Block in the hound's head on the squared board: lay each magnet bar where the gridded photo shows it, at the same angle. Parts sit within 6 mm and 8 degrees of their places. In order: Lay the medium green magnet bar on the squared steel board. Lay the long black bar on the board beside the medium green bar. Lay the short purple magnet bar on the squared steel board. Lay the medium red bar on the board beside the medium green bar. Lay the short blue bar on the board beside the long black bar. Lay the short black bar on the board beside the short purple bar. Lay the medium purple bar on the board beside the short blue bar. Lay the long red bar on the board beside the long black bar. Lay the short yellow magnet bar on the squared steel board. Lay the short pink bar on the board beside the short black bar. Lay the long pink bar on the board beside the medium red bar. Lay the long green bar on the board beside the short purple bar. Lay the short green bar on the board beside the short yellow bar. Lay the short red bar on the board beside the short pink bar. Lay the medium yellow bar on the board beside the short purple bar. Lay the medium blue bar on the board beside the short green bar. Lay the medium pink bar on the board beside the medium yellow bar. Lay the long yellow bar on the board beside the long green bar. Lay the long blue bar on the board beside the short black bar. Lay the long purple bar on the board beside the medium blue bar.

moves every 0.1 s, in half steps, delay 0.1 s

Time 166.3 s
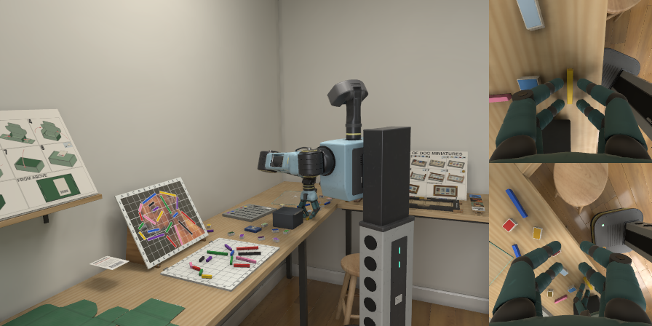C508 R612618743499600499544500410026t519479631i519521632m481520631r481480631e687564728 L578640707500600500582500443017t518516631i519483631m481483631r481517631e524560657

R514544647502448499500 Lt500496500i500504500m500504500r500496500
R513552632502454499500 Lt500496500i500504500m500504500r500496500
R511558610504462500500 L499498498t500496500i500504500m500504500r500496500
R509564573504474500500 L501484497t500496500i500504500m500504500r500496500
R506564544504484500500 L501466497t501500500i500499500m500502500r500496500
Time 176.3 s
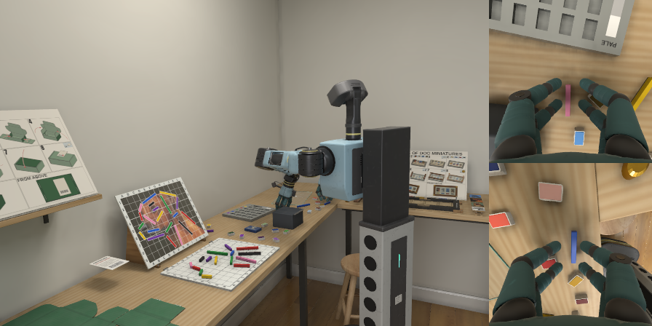C508 R615636775500600500575500433026t519479631i519521632m481520631r481480631e677570731 L545635726474596514547500588025t519521631i519480631m481479631r481520631e522557656

R507512496500502500500t500506499i500494499m500496500r500504500 L491512495502502499500t500496500i500504500m500504500r500496500
R513526494 L484524494502504499500
R513530494t500505500i500494500m500496500r500504500 L485530496t500496500m500504500r500496500
R506524495t500504500i500495500m500496500r500504500 L492524497t500496500i500504500m500504500r500496500
R501514497t500504500i500495500m500496500r500504500 Lt500496500m500504500r500496500
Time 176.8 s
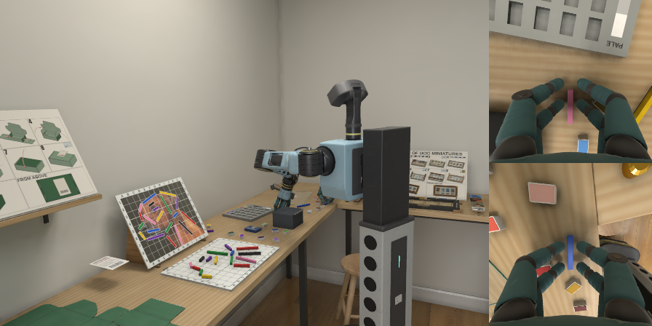C508 R617640775500600500574500433015t519485631i519516631m481516631r481483631e678571731 L543639726474596515549500587017t519516631i519483631m481483631r481517631e521558655

Rt500505500i500495500m500496500r500504500 Lt500496500i500504500m500504500r500496500
Rt500504500i500495500m500496500r500504500 Lt500496500i500504500m500504500r500496500
R499498498t500504500i500495500m500496500r500504500 Lt500496500m500504500r500496500
R499486498t500499500i500500499m500496500r500504500 Lt500496500i500504500m500504500r500496500
R499468498t500501500i500497499m500499500r500501500 L499500498t500496500i500504500m500504500r500496500
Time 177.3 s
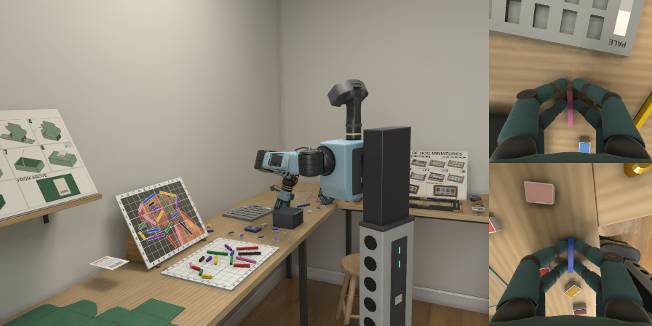C508 R617641775500600500574500433006t519490631i519512632m481512631r481488631e678571731 L543640725475596515549500587005t519510631i519489631m481487631r481512631e521559655

R499452498501502502500t500505498i500492497m500494498r500506498 L499486498t500496500m500502500r500498500
R499444498t500507497i500490496m500492496r500508496 L496466497t500496500i500504500m500499500r500501500
R499446498 L487424500i500504501m500499500
R501452497m500493497 L471388501t500498500i500504500
R500462496t500505498 L444366505t500497499i500504498m500507498r500493498
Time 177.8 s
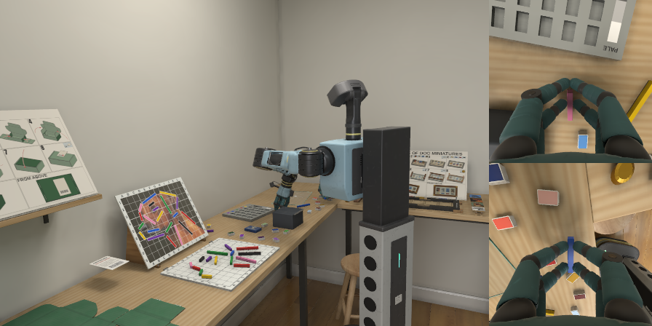C508 R617632775499600500573501432004t519490631i519511631m481510631r481489631e679568731 L541632726475596515549499587000t519506631i519492632m481487631r481512631e520556654

R498474496 L422366509t500496498i500505497
R498486496 L405376511
R499492498 L403388512m500503499
L411404510r500498499
L426420507
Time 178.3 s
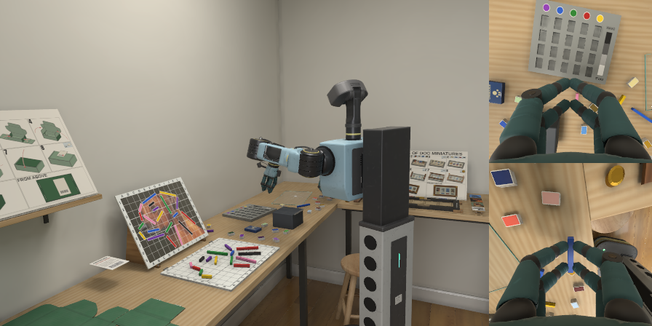C508 R617627775500600500573500432004t519490631i519511631m481510631r481489630e680567731 L524606728475596515549499587000t519505631i519493631m481492630r481506630e513545648

L448442503
L470460502i500504498
hold
Lt500498499
L498498496
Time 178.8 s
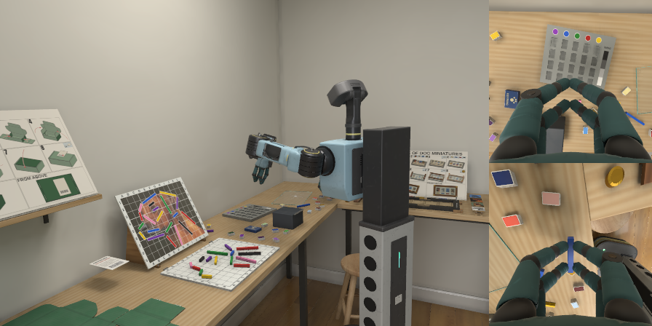C508 R617627775499600500573500432004t519490631i519511631m481510631r481489630e680567731 L515595729475596515549499587000t519505631i519492631m481492630r481506630e512541646

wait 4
R498498496
hold
Li500503498
R500498496
hold
hold
hold
L513506496498502496500t500500499i500502499m500501500r500499500
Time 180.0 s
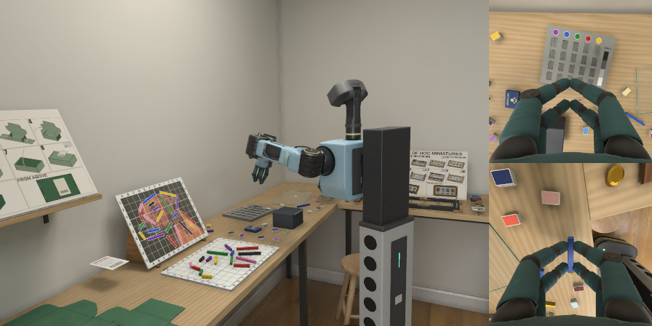C508 R617627775499600500573500432004t519490631i519511631m481510631r481489630e680567731 L515595729474596515549500587000t519505631i519492630m481492630r481506630e512540646

L530516492495504494500t500507500i500496500m500495500r500505500
L557534490490506485500t500514501i500489501m500489501r500512501
L580552486488508479500t500515501i500487501m500488501r500513501
L597572484485508474500t500510500r500510501
L600590482483508475500
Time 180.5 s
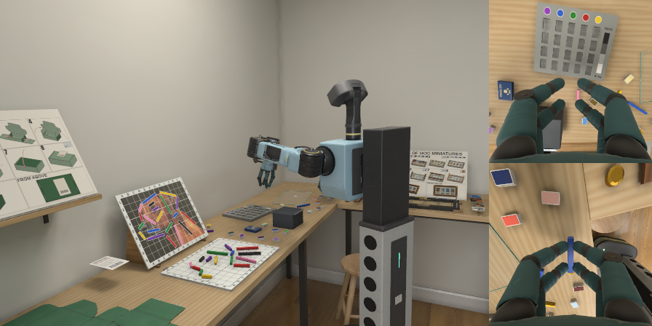C508 R617627775500600500573500432004t519490631i519511631m481510631r481489630e680567731 L526602728483598510552500585021t519519631i519482631m481482631r481517631e513543648

L590608483484508477500t500501500
L575622485488508479500t500499500i500500499
L552632488490506485500i500501500
L531630491
L514594493
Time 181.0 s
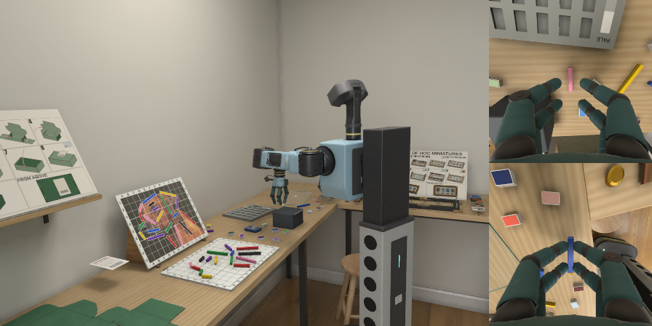C508 R617627775500600500573500432004t519490631i519511631m481510631r481489630e680567731 L543627725498600500557501582025t519521631i519479631m481480631r481520631e518556653

L506548495501500497500
hold
hold
hold
L496514495500496500500t500495500i500505500m500505500r500495500
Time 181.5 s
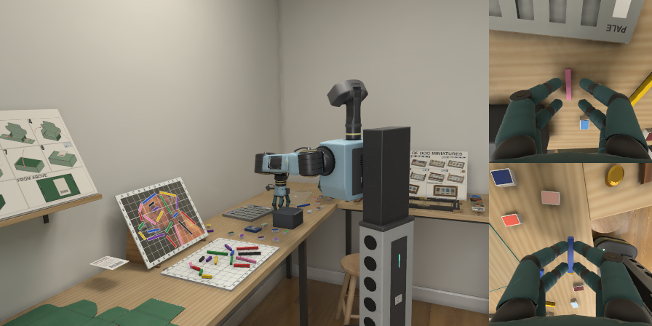C508 R617627775499600500573501432004t519490631i519511631m481510631r481489630e680567731 L544636725500600500557500582024t519521631i519480631m481480631r481520631e520562654

L495526494500494500500
L495532494t500495500i500505500m500505500r500495500
L497526495t500495500i500505500m500505500r500495500
Lt500495500i500505500m500505500r500495500
Lt500495500i500505500m500505500r500495500
